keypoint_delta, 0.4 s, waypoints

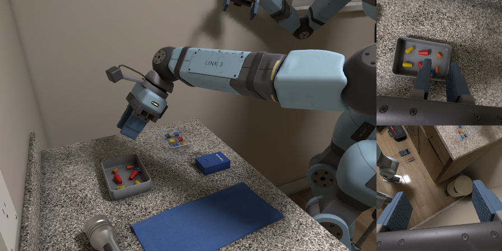R 183 91 1140, -20 68 -71, -95 -32 -4, 94. L -147 293 603, -58 77 -26, -40 0 91, 26. Camera 407, -1 43 90, 100 3 0

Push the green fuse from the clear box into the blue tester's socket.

R500500500 L562506589468474508483473471
